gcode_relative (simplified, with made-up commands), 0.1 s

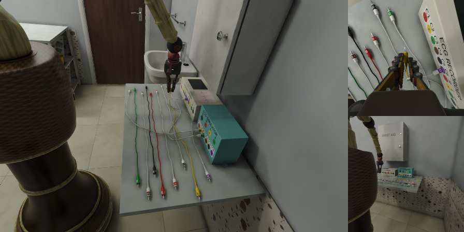R 734 55 83, 10 11 -99, 77 -64 1, 11. Base. Camera 207 -769 604, 46 66 -60, 86 -50 11

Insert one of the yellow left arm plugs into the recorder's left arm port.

G91 G1 X-3.6 Y-18.4 Z2.4 A-0.2 B0.0 C-10.1 S0.0
